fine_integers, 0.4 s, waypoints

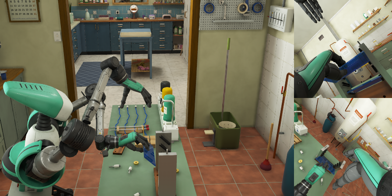R 484 -114 453, 0 0 -100, 100 0 0, 96, tips 15 -12 123, 21 106 124, 4 106 125, -13 107 122, -28 104 102. L 535 -99 210, 79 -15 -60, -59 12 -80, 1, tips 15 -38 124, 23 -54 125, 6 -53 125, -10 -43 56, -22 -42 51. Base. Camera 252 -1363 984, 21 91 -37, 97 -23 -1
48351,-11444,45288,-22199,-22218,15,9600,1493,-1202,12307,2112,10563,12425,394,10631,12533,-1255,10667,12163,-2814,10435,10223,53516,-9925,20990,-15173,18472,-9245,72,1455,-3789,12394,2313,-5391,12505,609,-5331,12525,-1015,-4332,5556,-2210,-4223,5092,0,0,0

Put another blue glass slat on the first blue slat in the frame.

48353,-11465,45275,-22197,-22218,17,9600,1492,-1200,12307,2112,10562,12425,393,10631,12533,-1256,10666,12164,-2814,10435,10224,56692,-10601,17767,-14994,18758,-8912,0,1562,-5307,11823,2194,-4739,12256,553,-4590,12142,-1039,-4271,5570,-2172,-4226,5106,0,-14,-1
